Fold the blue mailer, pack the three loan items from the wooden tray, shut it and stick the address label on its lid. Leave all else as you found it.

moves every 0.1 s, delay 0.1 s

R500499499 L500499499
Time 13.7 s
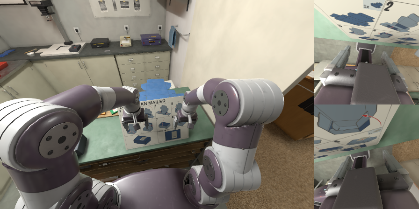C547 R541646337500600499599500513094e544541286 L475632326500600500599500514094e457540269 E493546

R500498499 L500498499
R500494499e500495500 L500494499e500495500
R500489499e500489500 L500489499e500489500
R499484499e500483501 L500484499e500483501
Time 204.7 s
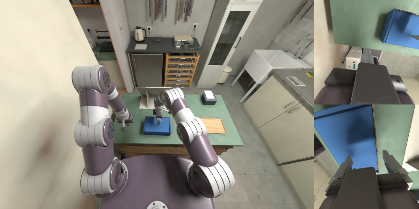C552 R506710370500600500505500600080e521596330 L451683342500599510600500498000e451559315 E500552

R528484493510547507476
R529486494510547508500
R529487494509547510500
R528487493508547512500
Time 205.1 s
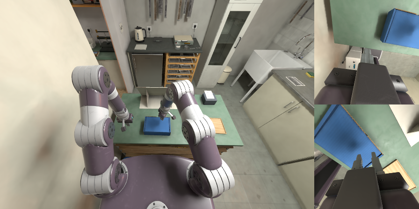C552 R516703368496599515562491578030e528583328 L451683342500599511600500498000e451559315 E500552

R528487493509548513500
R528487494509547514500
R529487493509546516500
R529487493509546518500e518490499 Le500502501
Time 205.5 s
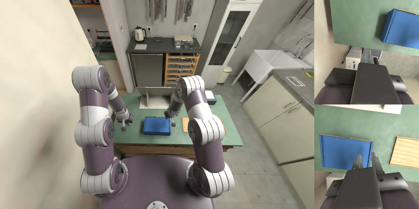C552 R527697366494594532598500520030e535576326 L451683342500599511600500498000e451559315 E500552

R529487494509545520500
R528488494509545521500
R528488494510544522500
R528487493510543522500
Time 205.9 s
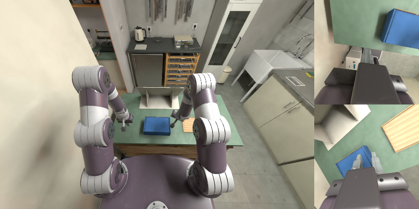C552 R539692364495587548585529457030e543572325 L450683342500599511600500498000e451559315 E500552

R527487493511541523500
R525489494511537522500
R517493496507524515500
R507497498503511507500
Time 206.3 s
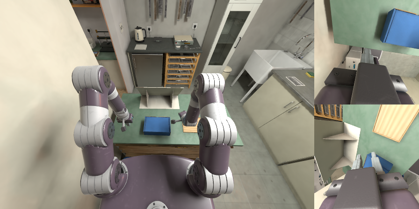C552 R550686361501578562534558426030e550572324 L450683342500599511600500498000e451559315 E500552

hold
hold
hold
R500499499
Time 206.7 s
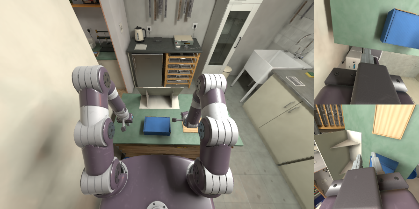C552 R552686361502577564523562425030e551572324 L450683342500599511600500498000e451559315 E500552

hold
B500497500
B499492501
B498487503
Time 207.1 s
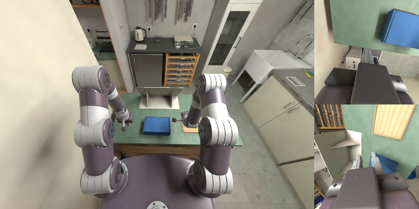C552 R552686361502577564524562425030e551572324 L451683342501599511600500498000e452559315 E500552

B497481504
B497475504
B496470505
B495465506
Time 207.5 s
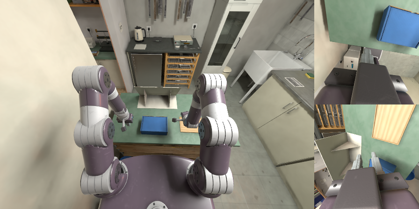C552 R553686361502577564524562425030e551572324 L451683342501599511600500498000e451559316 E500552

B495459507
B494455508
B494450509
B493446510
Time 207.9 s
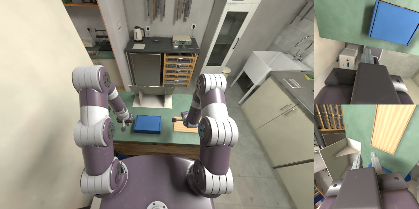C552 R552686361502577564524562425030e549572324 L451683342501599511600500498000e450559316 E500552

B493442510
B492438510
B492435511
B491432512
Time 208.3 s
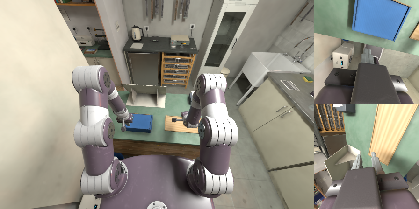C552 R552686361502577564524562425030e549572324 L451683342501599511600500498000e449559316 E500552

B491430513
B491428513
B491426513
B490425513
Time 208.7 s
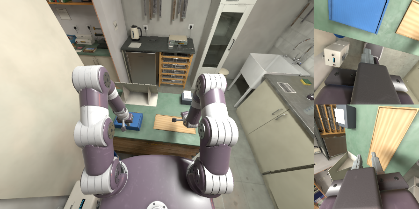C552 R552686361502577564523562425030e548572324 L451683342500599511600500498000e448559316 E500552

B490424513
B491423513
B491424513
B491424513
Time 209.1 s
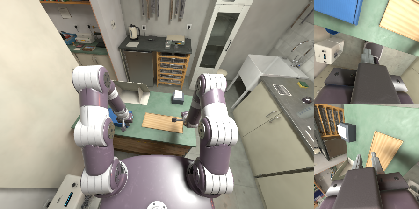C552 R552686361502577564523562425030e547572324 L450683342500599511600500498000e447559317 E500552

B490425513
B491426513
B491429513
B491431512
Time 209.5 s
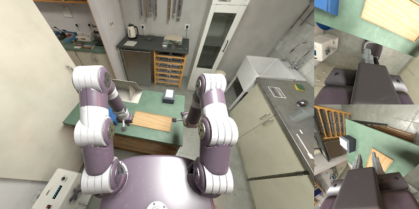C552 R552686361502577564523562425030e547572324 L450683342500599511600500498000e447559316 E500552

B491433512
B492437511
B493440510
B493444510
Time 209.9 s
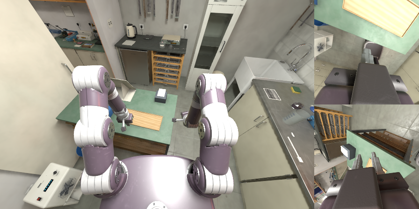C552 R552686361502577564523562425030e548572324 L450683342500599511600500498000e448559316 E500552

B493448509
B494452508
B495457508
B495462507
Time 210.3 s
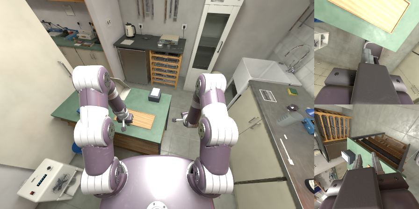C552 R552686361502577564523562425030e548572324 L450683342500599511600500498000e448559316 E500552

B495467506
B496471505
B497477504
B498483503
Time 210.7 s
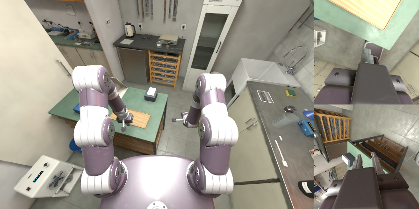C552 R552686361502577564523562425030e549572324 L450683342500599511600500498000e449559316 E500552

B499489502
B500495501
B501496503
B503492511
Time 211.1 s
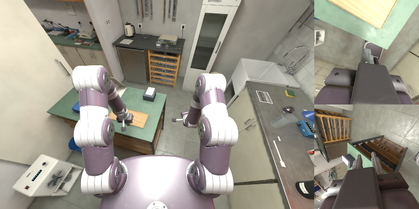C552 R552686361502577564523562425030e550572324 L450683342500599511600500498000e450559316 E500552

B506485522
B509477533
B512470543
B515464551
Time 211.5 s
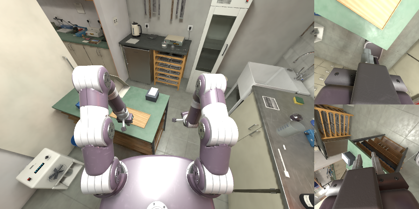C552 R553686362502577564524562425030e552572323 L451683342501599511600499498000e452559316 E500552

B518458560
B520454567
B522449574
B524447577
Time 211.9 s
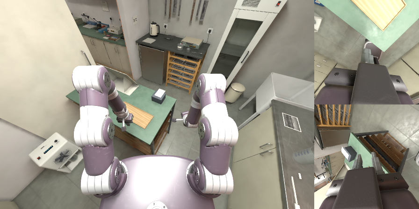C552 R552686362502577564523562425030e551572322 L451683342501599511600500498000e451559317 E500552

B525445580
B526444582
B526443583
B525444581
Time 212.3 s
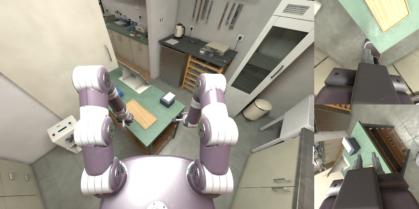C552 R552686362502577564523562425030e550572322 L450683342500599511600500498000e450559316 E500552

B524446579
B523449575
B521452570
B519456563
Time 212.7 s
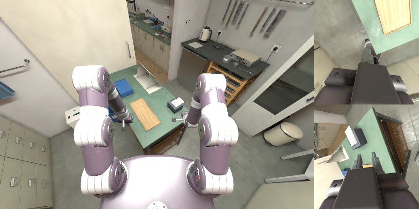C552 R552686361502577564523562425030e550572322 L450683342500599511600500498000e450559316 E500552

B516462554
B513468545
B510475536
B507482526
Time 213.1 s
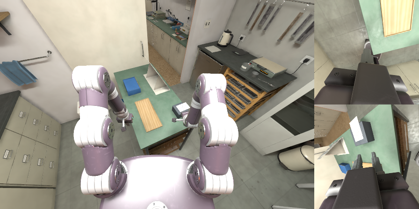C552 R552686361502577564523562425030e550572322 L450683342500599511600500498000e450559315 E500552

B504490515
hold
hold
hold
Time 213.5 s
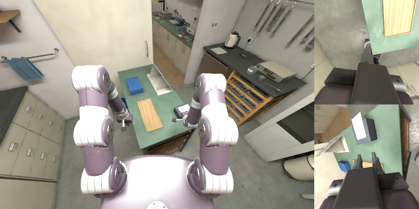C552 R552686361502577564523562425030e550572323 L450683342500599511600500498000e450559315 E500552

hold
hold
R518504510503500503500
R535508521506500505500
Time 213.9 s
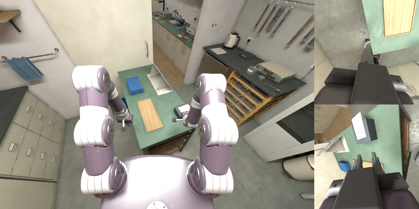C552 R553686362502576564523562425030e551572324 L451683342500599511600500498000e451559316 E500552

R544510526508500506500
R544509525508500507500
R543508524508500507500
R542508525508500506500
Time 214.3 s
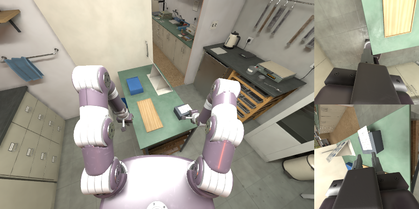C552 R569691373494569572516572432030e569580326 L450683342500599511600500498000e451559315 E500552

R541510525508500506500
R539513525508500506500
R527521522505501504500
R512527518503501502500
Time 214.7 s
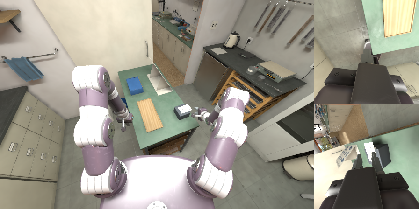C552 R585696384488560579509580441030e584591325 L450683342500599511600500498000e451559315 E500552

R503521512
R500511506
R500503501
hold
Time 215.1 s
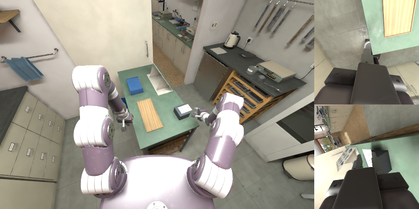C552 R587704389488559580508581442030e586602327 L450683342500599511600500498000e451559315 E500552

hold
hold
hold
hold
hold
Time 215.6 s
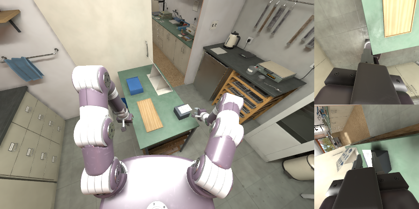C552 R587704389488559580508581442030e586603327 L450683342500599511600500498000e451559315 E500552

R498498500
hold
hold
hold
R493512514500501500500
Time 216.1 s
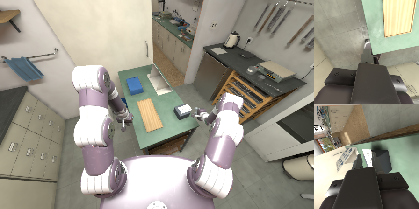C552 R587704389488559580508581442030e586602327 L450683342500599511600500498000e451559315 E500552

R487524527500502500500
R488523526
R493514518
R497509512
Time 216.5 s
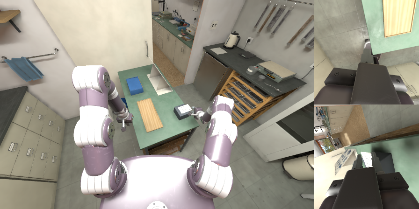C552 R583712397489559580507581441030e581611331 L450683342500599511600500498000e451559315 E500552

R498507510
R498506511
R498504510500500500471
hold
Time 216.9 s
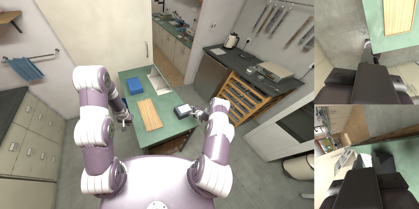C552 R583713403489559580507581442030e580615335 L450682343500599511600500498000e451559319 E500552

hold
hold
R499497497
hold
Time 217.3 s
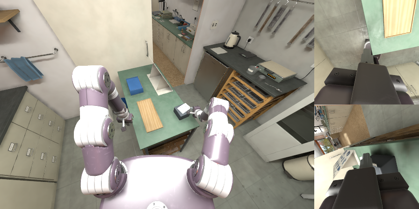C553 R582715402489559580507580441000e579615330 L450683341500599510600500498000e451559314 E500552

hold
hold
hold
hold
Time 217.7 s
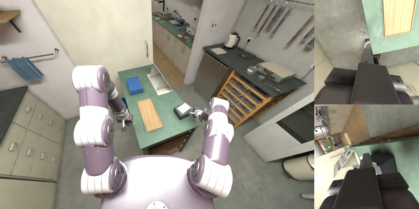C552 R582714402489559580507581442000e579615332 L450683342500599511600500498000e451559316 E500552

hold
R500498497
hold
hold
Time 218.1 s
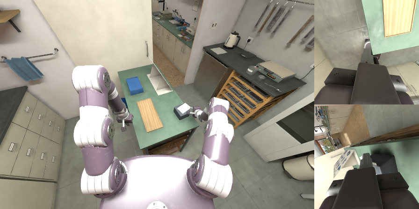C552 R582714402489559580507581441000e580615332 L450683342500599511600500498000e451559315 E500552

R499499499
hold
hold
R498491498
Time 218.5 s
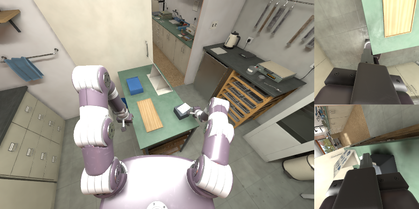C552 R582714402489559580507581441000e580615332 L450683342500599511600500498000e451559315 E500552

R497484497
R495479497
R494477496
R493475494
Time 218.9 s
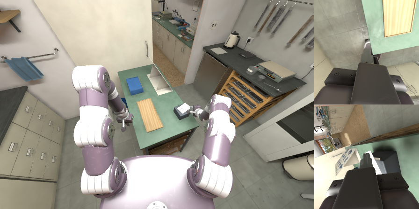C552 R581708401490559580507581442000e579610332 L450683342500599511600500498000e451559315 E500552

R492473492
R492466494
R493458497
R493452500
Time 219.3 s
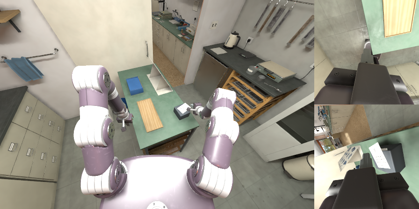C552 R578695398490559580507581442000e577598330 L450683342500599511600500498000e451559315 E500552

R492452500500499500500
R485467489499495499500
R477487476497490499500
R473497469496488499500
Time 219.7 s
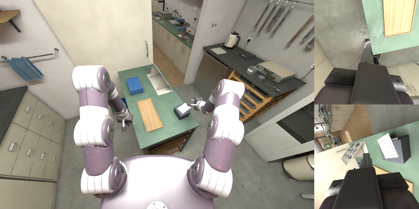C552 R574680396487560579510580441000e574581326 L450683342500599511600500498000e451559315 E500552

R472499468495487499500
R472499468495487498500
R472499468496487498500
R471499467496487499500
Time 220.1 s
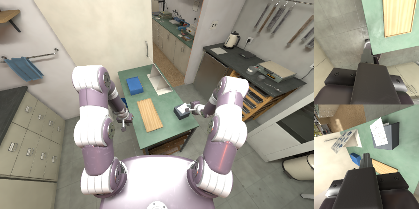C552 R563679383475565572523576439000e572575323 L450683342500599511600500498000e451559315 E500552

R471499467496487499500
R474499470496489499500
R478499474496490499500
R484499482497492500500
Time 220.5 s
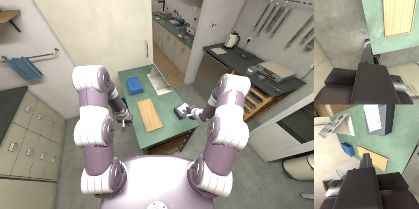C552 R552679370465569563534572440000e569571320 L450683342500599511600500498000e451559315 E500552

R490500489498495500500
R496500494
hold
hold
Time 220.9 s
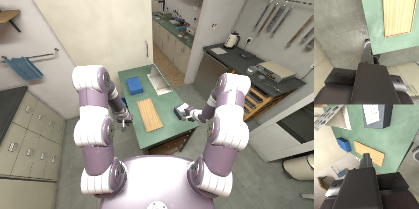C552 R548679366462571560538571440000e568569320 L450683342500599511600500498000e451559315 E500552

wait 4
R500500499
hold
hold
hold
R518505511502501501534
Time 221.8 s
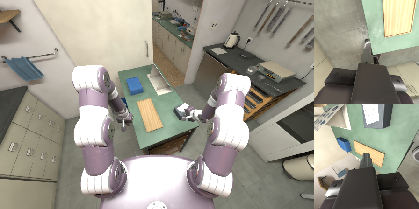C552 R549679366462571559538571440000e568569320 L450683342500599511600500498000e451559315 E500552

R536512523504503502500
R545516528505503503500
R547516529505504503500
R546515528505504502500
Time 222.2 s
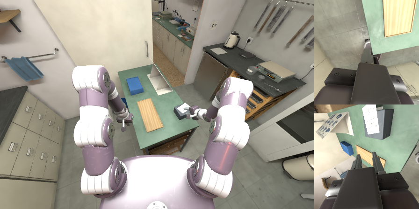C552 R560683374461567563534574442034e577577322 L451683342500599511600500498000e451559316 E500552

R544515527505504502500
R541517528505504502500
R537522529505504501500
R526529527
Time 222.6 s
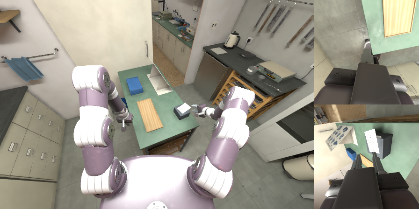C552 R578691387462561569528579446034e588591323 L450683342500599511600500498000e451559315 E500552

R516532523
R507524516501501500500
R502512508
R500503502
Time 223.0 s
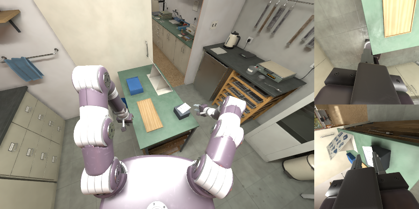C552 R586703396462559571527581447034e591608326 L450683342500599511600500498000e451559315 E500552

hold
hold
hold
hold
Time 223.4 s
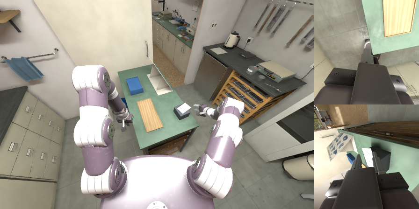C552 R586704397463559572527581448034e591609326 L450683342500599511600500498000e451559315 E500552

hold
R497505500506500503496
R494512501512500506500
R494516502515500508500
R494514503516500507500
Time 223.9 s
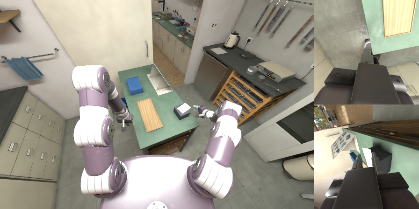C552 R585708398460549577522587456030e592615326 L450683342500599511600500498000e451559315 E500552

R494512503514500506500
R493509505510500505500
R493506508506500503500
R493503510
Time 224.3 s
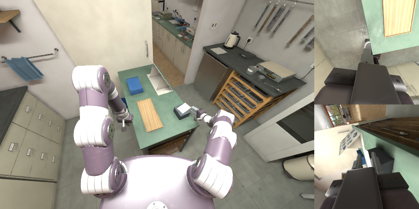C552 R582713400456532584514595471030e591632324 L450683342500599511600500498000e451559315 E500552

R493503511
R493502511
R493502511
R493502510
